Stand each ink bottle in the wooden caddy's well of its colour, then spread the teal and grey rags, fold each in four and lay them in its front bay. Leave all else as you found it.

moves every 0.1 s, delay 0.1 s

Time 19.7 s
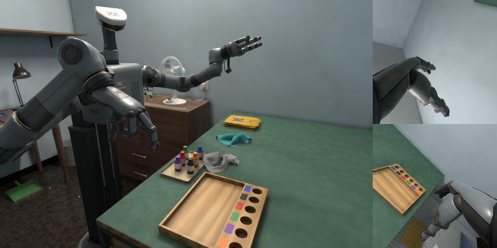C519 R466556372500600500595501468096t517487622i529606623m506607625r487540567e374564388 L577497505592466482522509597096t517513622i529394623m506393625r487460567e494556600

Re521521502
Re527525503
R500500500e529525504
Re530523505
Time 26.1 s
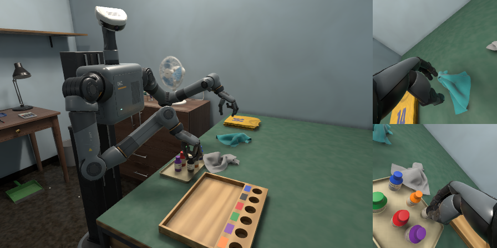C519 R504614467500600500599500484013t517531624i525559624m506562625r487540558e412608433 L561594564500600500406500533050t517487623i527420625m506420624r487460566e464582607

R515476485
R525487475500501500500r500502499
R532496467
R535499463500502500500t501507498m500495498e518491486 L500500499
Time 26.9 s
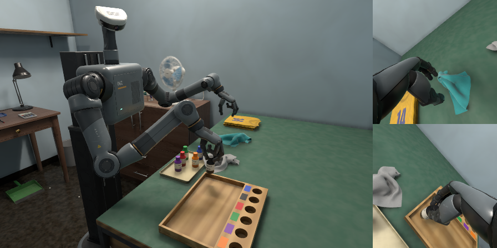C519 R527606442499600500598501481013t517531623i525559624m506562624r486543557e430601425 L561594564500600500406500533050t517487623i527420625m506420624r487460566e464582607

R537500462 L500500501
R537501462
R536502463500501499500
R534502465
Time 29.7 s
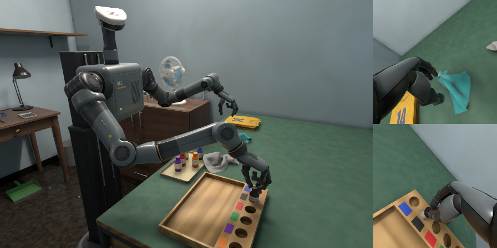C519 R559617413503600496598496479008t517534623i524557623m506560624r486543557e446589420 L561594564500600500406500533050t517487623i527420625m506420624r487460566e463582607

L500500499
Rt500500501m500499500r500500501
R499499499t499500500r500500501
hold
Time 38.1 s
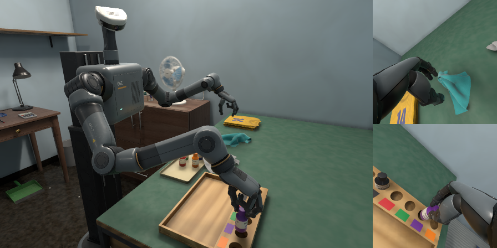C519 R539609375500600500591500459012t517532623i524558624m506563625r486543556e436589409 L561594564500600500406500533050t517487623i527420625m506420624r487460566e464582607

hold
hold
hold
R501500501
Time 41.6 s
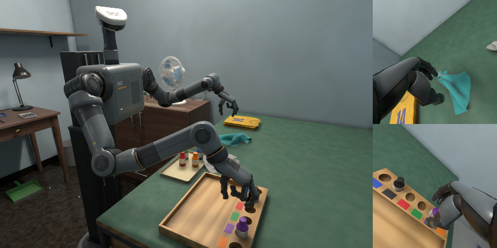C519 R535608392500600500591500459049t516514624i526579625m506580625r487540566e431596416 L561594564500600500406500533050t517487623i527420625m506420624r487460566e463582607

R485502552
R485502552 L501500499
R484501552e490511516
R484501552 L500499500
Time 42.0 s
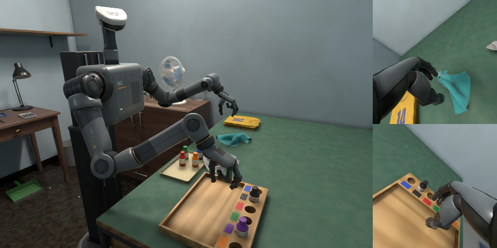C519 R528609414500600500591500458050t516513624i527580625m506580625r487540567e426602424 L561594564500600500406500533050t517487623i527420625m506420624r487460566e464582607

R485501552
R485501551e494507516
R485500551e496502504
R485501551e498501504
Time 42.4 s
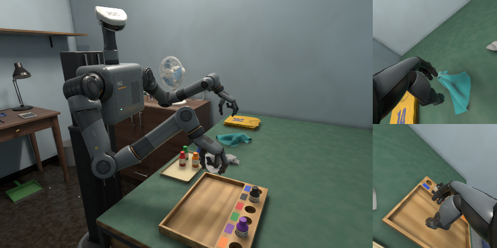C519 R522609437500600500591500458050t516513624i527580625m506580625r487540567e423605430 L561594564500600500406500533050t517487623i527420625m506420624r487460566e464582607

R485501551e502500504
R485501551500500500500e505500503
R485500551e507500507
R485500552e511498507
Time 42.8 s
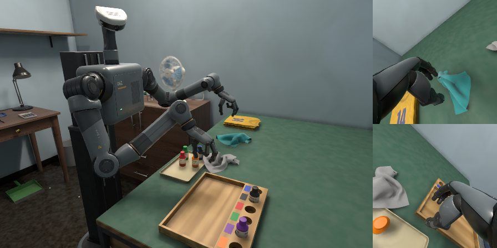C519 R515609459501600500591499458050t516513624i527580625m506580625r487540567e424605432 L561594564500600500406500533050t517487623i527420625m506420624r487460566e464582607

R486500550e513498510
R489501539e509500513
R492501528
R495500514
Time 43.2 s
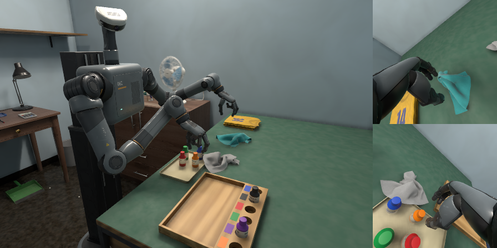C519 R510609478500600500591500458050t516513624i527580625m506580625r487540567e428605437 L561594564500600500406500533050t517487623i527420625m506420624r487460566e464582607

R498500504
hold
hold
R500500500
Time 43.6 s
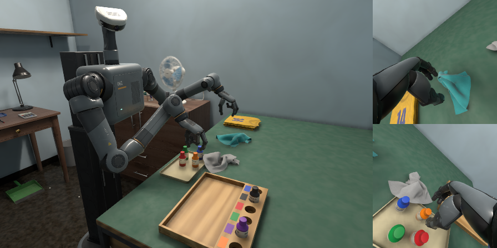C519 R509609481500600500591500458050t516513624i527580625m506580625r487540567e429605438 L561594564500600500406500533050t517487623i527420625m506420624r487460566e464582607

hold
hold
R500500500
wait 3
R501505500t500506500i499494500m500494500
R502511500t500512500i499489500m500488500
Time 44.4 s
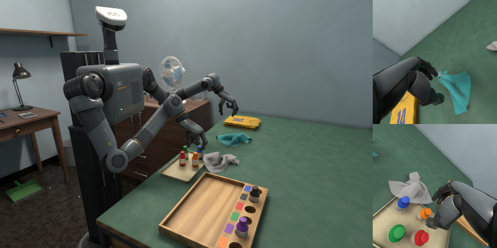C519 R509609481500600500591500458050t516514624i527580625m506580625r487540567e428605438 L561594564500600500406500533050t517487623i527420625m506420624r487460566e464582607

R502516500t500512500i499487500m500487500
R502517501t500511500i499487500m500487500
R501515501t500510500i499493500m500494500
R500511500t500503500i499494500m500494500
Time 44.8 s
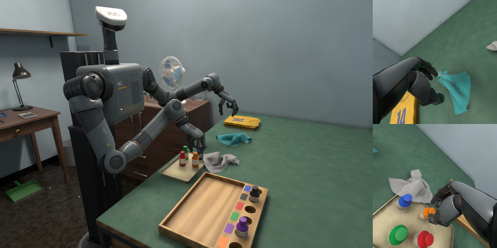C519 R510616481500600500591500458021t516527624i525565625m506565625r487540567e426606437 L561594564500600500406500533050t517487623i527420625m506420624r487460566e464582607

R500506499t500504500
Rt501502499i500497499m500497499
Rt501507498i500496498m500497498r500500498
Rt501510497i500496498m500496497r500500497
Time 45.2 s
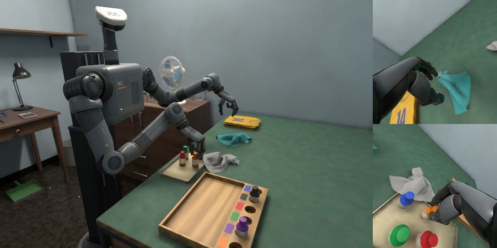C519 R510618481500600500591500458015t517530624i525560625m506562625r487540567e425606436 L561594564500600500406500533050t517487623i527420625m506420624r487460566e464582607

Rm500495498
Rt500508498r500500497
Rt500505499i500498500r500500497
hold
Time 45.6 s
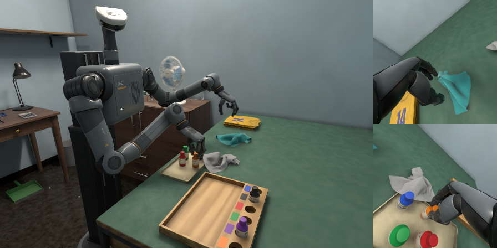C519 R510618481500600500591500458012t517531623i525559624m506562625r487540563e425606436 L561594564500600500406500533050t517487623i527420625m506420624r487460566e464582607

Rr500500497
Rt500506498
R500499500
R500492500r500501498
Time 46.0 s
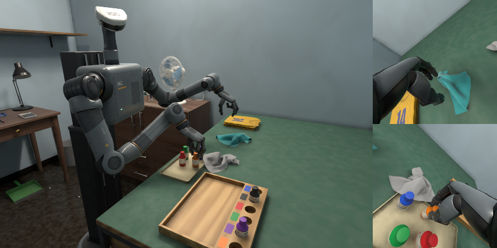C519 R510618481500600500591500458013t517531623i525558624m506562625r487540560e425606436 L561594564500600500406500533050t517487623i527420625m506420624r487460566e464582607

R500483500
R500473499
R501469494r500501499
R503476479e508495491
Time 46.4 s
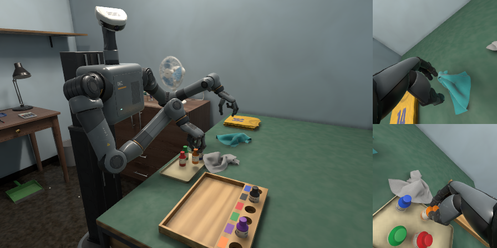C519 R510610480500600500591500459013t517531623i525558624m506562625r487541558e429605438 L561594564500600500406500533050t517487623i527420625m506420624r487460566e464582607

R504487464e501494476
R506495453e494495470
R507499448e488496472
R507500448t499507498i500498499
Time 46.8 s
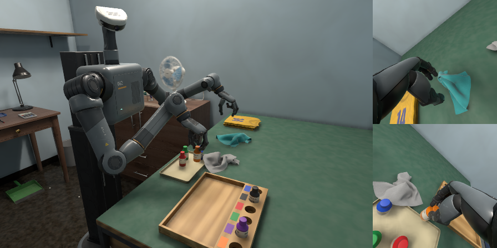C519 R512605464500600500591500459013t517531623i525558624m506562625r487542557e427603427 L561594564500600500406500533050t517487623i527420625m506420624r487460566e464582607

R506500448t499508498i500497499r500501499
R507500447t500509498m500494498
R507500447
R507501448 L500500500
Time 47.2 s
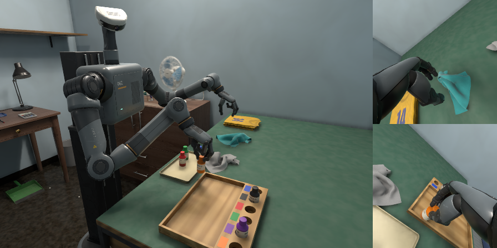C519 R515605441500600500591500459012t516531623i524558624m506562625r486543556e421601418 L561594564500600500406500533050t517487623i527420625m506420624r487460566e464582607

R507501448
R507500447
R507500447
R507500448e496490482
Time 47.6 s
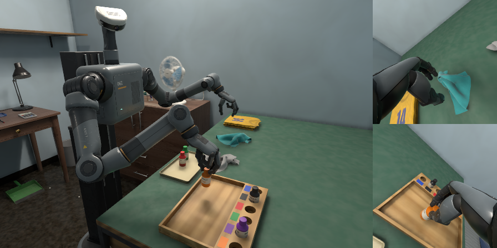C519 R518606418500600500591500459012t516532623i524558624m506562625r486543556e418598411 L561594564500600500406500533050t517487623i527420625m506420624r487460566e464582607

R507500448
R506500447
R506500447
R506500447
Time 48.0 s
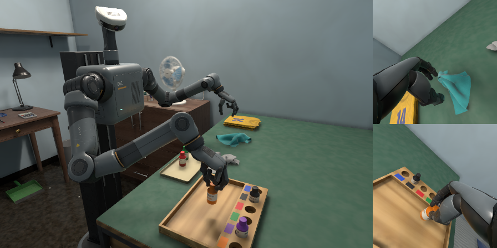C519 R521606395500600500591500459012t516532623i524558624m506562625r486543556e417593404 L561594564500600500406500533050t517487623i527420625m506420624r487460566e464582607

R507500448
R508500451
R510501455
R515504466
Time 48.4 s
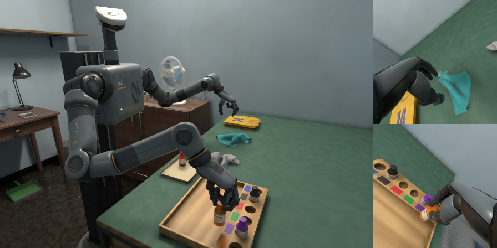C519 R525606373500600500591500459012t516532623i524558624m506562625r486543556e421588399 L561594564500600500406500533050t517487623i527420625m506420624r487460566e464582607

R518506478
R517506487
R513505493
R507502498
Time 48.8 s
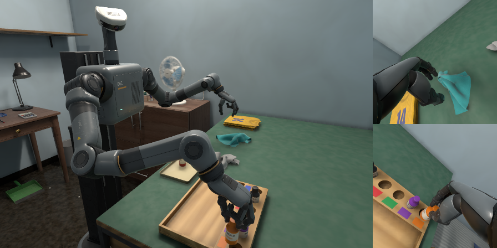C519 R532609363500600500591500459012t516532623i524558624m506562625r486543556e428584398 L561594564500600500406500533050t517487623i527420625m506420624r487460566e464582607

R502500500t501507498i500498499
R499500500t501505499i500499500m500494498
hold
hold
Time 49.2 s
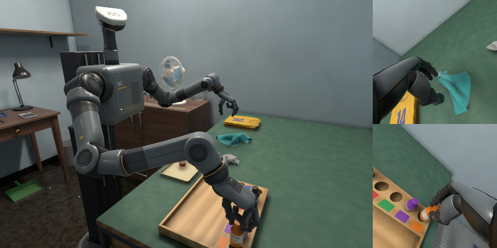C519 R533609363500600500591500458012t517531623i525558624m506562625r486543556e428584398 L561594564500600500406500533050t517487623i527420625m506420624r487460566e464582607

Rm500495498
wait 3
R501500501
hold
Rt499506499r500499501
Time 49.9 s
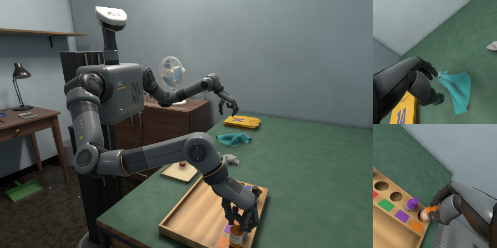C519 R533609363500600500591500458013t517531623i524558624m506562625r486543556e428584399 L561594564500600500406500533050t517487623i527420625m506420624r487460566e464582607

hold
hold
R500500500t500504499m500496498r500500501
R500501500t500503499i500501500
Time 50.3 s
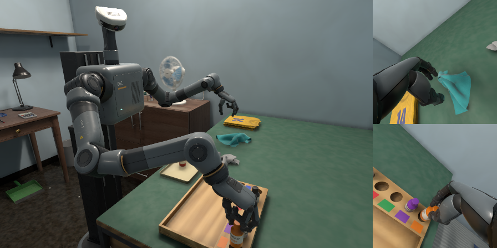C519 R533609363500600500591500458013t516531624i524558624m506562625r487542557e428584399 L561594564500600500406500533050t517487623i527420625m506420624r487460566e464582607

R501503500m500497498r500499502
R501505500r500499502
R500507500t501505499i500499500m500496499
R500509500t501507498i500498499m500495498
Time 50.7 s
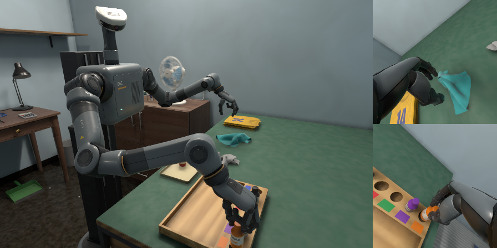C519 R533611363500600500591500458014t516530624i525559624m506562624r487541559e428584399 L561594564500600500406500533050t517487623i527420625m506420624r487460566e464582607

R500511500r500501499
R500512500t500508498i500497499m500494498r500501498
R499510500t500507498
R499506499
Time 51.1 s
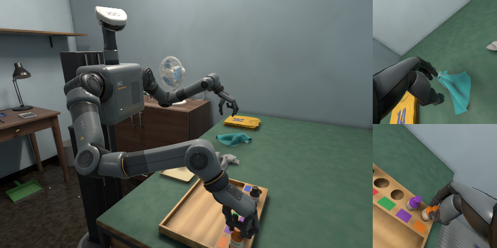C519 R533616363500600500591500458012t517531623i524558624m506562625r487542558e428586400 L561594564500600500406500533050t517487623i527420625m506420624r487460566e464582607

R500503500
R500501500
hold
hold
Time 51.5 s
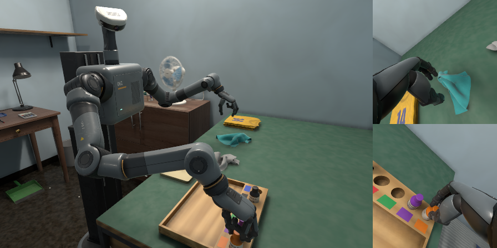C519 R533617363500600500591500458012t517531623i524558624m506562625r487542558e428586400 L561594564500600500406500533050t517487623i527420625m506420624r487460566e464582607

R500500500t500505499i500499500m500496499r500500499
R500501500t500502500m500499500r500500499
Rt500499500i500501500m500501500r500500501
Rt500499500r500500501
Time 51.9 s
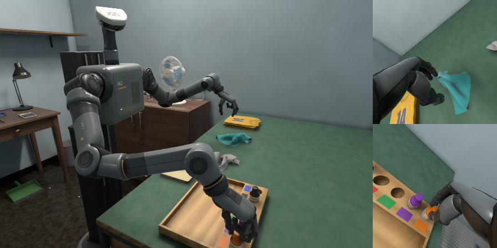C519 R533618363500600500591500458013t516530624i524558624m506562625r487542557e428586400 L561594564500600500406500533050t517487623i527420625m506420624r487460566e464582607

R500494501t500498500i500502500m500502500
R499486501t500498500i500503500m500502500
R498479504t500495499i501508500m500506499r500499501
R496478511500499500500t500490500i501514500m500511499r500499504
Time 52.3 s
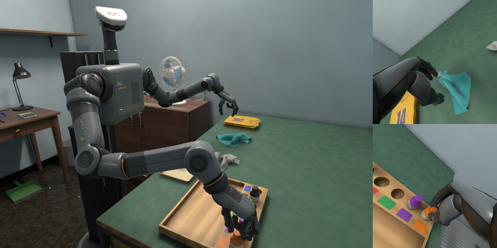C519 R533614363500600500591500458018t516528624i525560624m506565625r487542558e428585399 L561594564500600500406500533050t517487623i527420625m506420624r487460566e464582607

R492485527500497500500t500485500i502518501m500515500r500498506
R487495542501495501500t500489500m500511500r500499506
R484500549500494501500r500499504
R483501551500495500500r500500503
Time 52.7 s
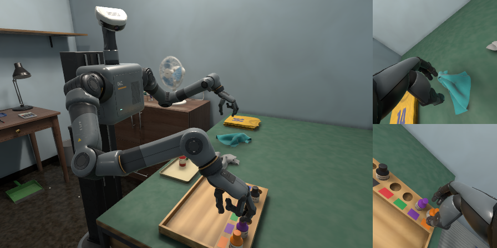C519 R529609377500600500593500463048t516514623i526579625m506579625r487540564e422590401 L561594564500600500406500533050t517487623i527420625m506420624r487460566e464582607

R482502552501495501500
R482501552501494501500
R483501552500494501500e485510508
R484502552500494501500
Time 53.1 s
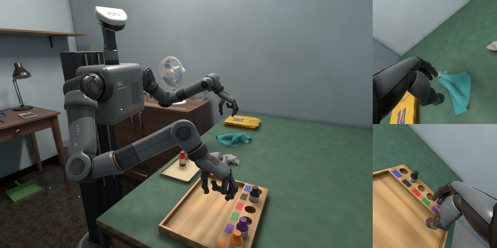C519 R521608399500600500596499471050t516513623i527580625m506580625r487540567e414595406 L561594564500600500406500533050t517487623i527420625m506420624r487460566e464582607

R483502551500495500500
R483501552501495500500
R483501552501494501500
R484501552500494501500
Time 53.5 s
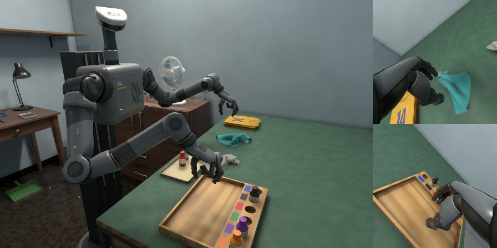C519 R514609422501600500598499479050t516513623i527580625m506580625r487540567e410599411 L561594564500600500406500533050t517487623i527420625m506420624r487460566e464582607

R483502552500495501500
R483501551500494500500
R484501552501494500500
R483501552501494501500 L499500500
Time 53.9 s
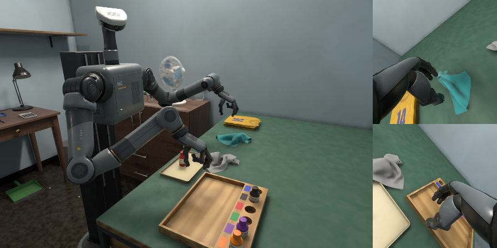C519 R507609444501600499599499487050t516513623i527580625m506580625r487540567e409603417 L561594564500600500406500533050t517487623i527420625m506420624r487460566e464582607

R483501551500494501500
R483501551500495500500
R483501552500495500500
R484500550500494500500
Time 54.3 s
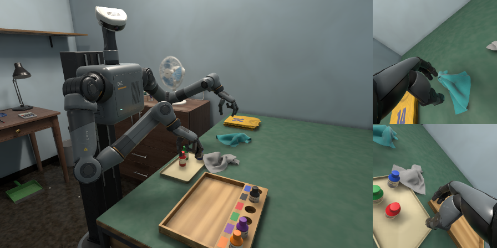C519 R499609467500600499600500495050t516513623i527580625m506580625r487540567e412606423 L561594564500600500406500533050t517487623i527420625m506420624r487460566e464582607

R487500540501495501500
R491501528501497501500e507501509
R495501515
R498500504 L500500499
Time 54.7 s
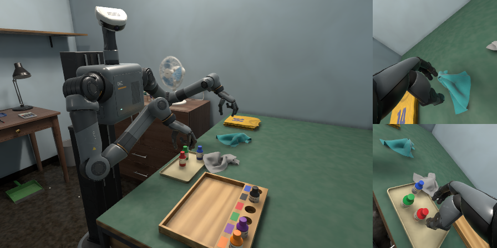C519 R494609483500600500600500501050t516513623i527580625m506580625r487540567e415606428 L561594564500600500406500533050t517487623i527420625m506420624r487460566e464582607

hold
hold
hold
R500506501t501504501i500497500m500497500
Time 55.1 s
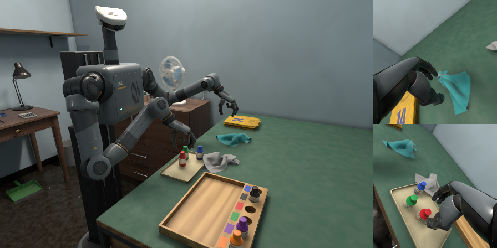C519 R494609483500600500600500501050t516513623i527580625m506580625r487540567e415606428 L561594564500600500406500533050t517487623i527420625m506420624r487460566e464582607

R501511502t501509501i499491500m500492500
R501515501t500513500i499487500m500488500
R501517501t500512500i499487500m500488500
R500516500t500511500i499493500m500488500
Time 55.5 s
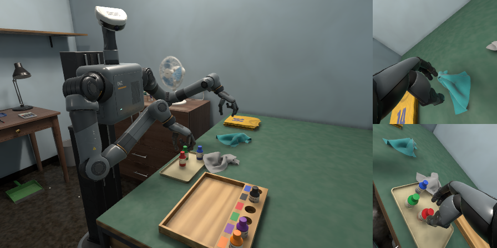C519 R494614484500600500600500501030t517523624i526569625m506571625r487540567e412607427 L561594564500600500406500533050t517487623i527420625m506420624r487460566e464582607

R500511500t500506500i499493500m500495500
R500506500m500495500
Rt500501499i500497499m500499499
Rt501505499i500498499m500497499r500500499
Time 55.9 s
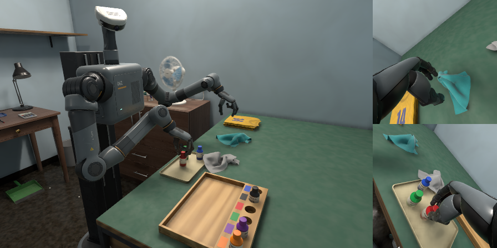C519 R495618484500600500600500501016t517530624i525561625m506563625r487540567e410607426 L561594564500600500406500533050t517487623i527420625m506420624r487460566e464582607

Rt501509497i500497498m500496498r500500497
Rt501510497m500495498
Rt500510497i500495499m500494498r500500497
Rt500509498r500500497
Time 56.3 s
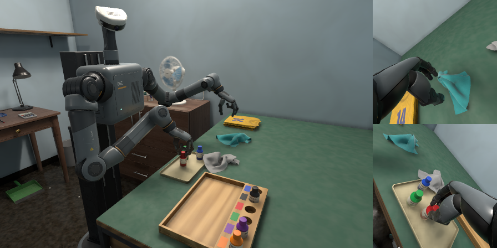C519 R495618484500600500600500501013t517532623i525560624m506562624r487540564e410607426 L561594564500600500406500533050t517487623i527420625m506420624r487460566e464582607

Rt500508498r500500497
Rr500500497
Rt501508498i500497499m500495498r500500497
R500499500t501506498i500498499m500496498
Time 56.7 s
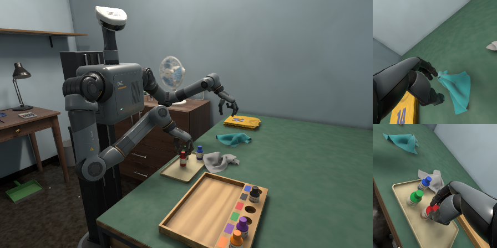C519 R495618484500600500600500501013t517531623i525559624m506562624r487540560e410607426 L561594564500600500406500533050t517487623i527420625m506420624r487460566e464582607

R500492500r500501498
R500482499m500496499
R501473498t500506499r500501499
R504469494
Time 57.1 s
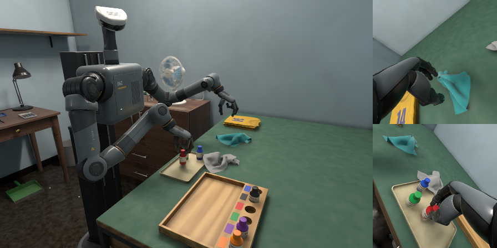C519 R495613483500600500600500501013t517531623i525560624m506562624r487541558e413607428 L561594564500600500406500533050t517487623i527420625m506420624r487460566e464582607

R512477482500502500500
R520487469500504500500
R525495460500505500500
R528499456500505500500t500508498r500501499e506494485
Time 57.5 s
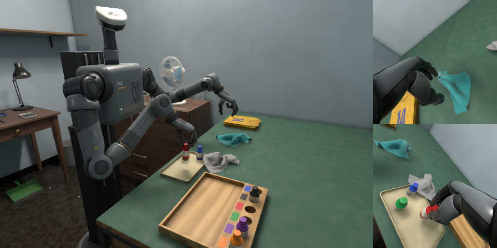C519 R501605474500600500600500497013t517531623i525559624m506562625r487542558e418605426 L561594564500600500406500533050t517487623i527420625m506420624r487460566e464582607

R529500455500505500500t501509498i500497499m500495498
R529500454500505499500m500494498
R529500454500505499500i500496499
R528500455499505500500
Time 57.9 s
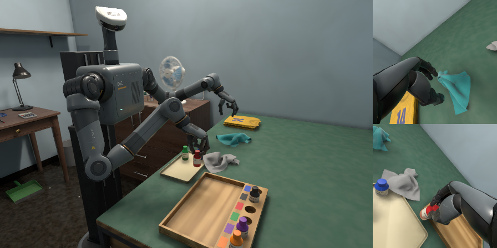C519 R513605454500600501599500490013t517531623i525559624m506562625r486543557e421602420 L561594564500600500406500533050t517487623i527420625m506420624r487460566e464582607

R528500455499505500500
R529500455500505499500
R529500455500505499500
R529500456500505499500
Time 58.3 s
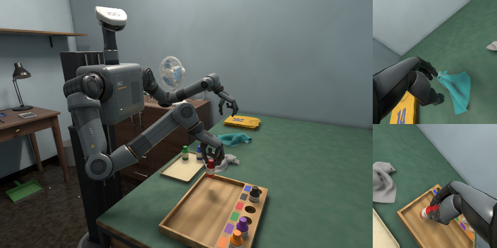C519 R526606434499600500598501482013t517531624i525559624m506562625r486543557e427598416 L561594564500600500406500533050t517487623i527420625m506420624r487460566e464582607

R529500456500505499500
R528501455499505499500
R528501457499505499500
R528502460500505499500
